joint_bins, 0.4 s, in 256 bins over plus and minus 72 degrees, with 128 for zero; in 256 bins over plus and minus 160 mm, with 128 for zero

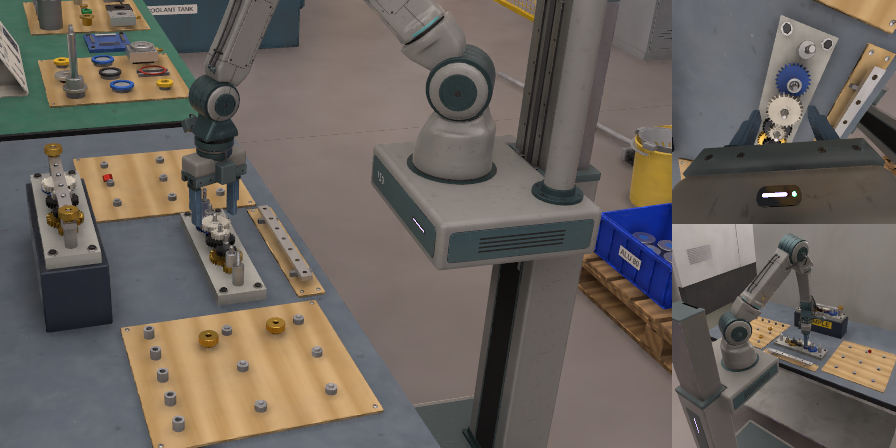R joints 29 40 22 120 -34 26 -96, 486 -83 66, 0 -1 -100, -90 -43 0, 67. Torso joints 580. Base. Camera 768 1485 870, -28 -84 -46, -96 29 5

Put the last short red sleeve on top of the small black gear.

143 131 135 112 134 143 112 156 128 128 128 128
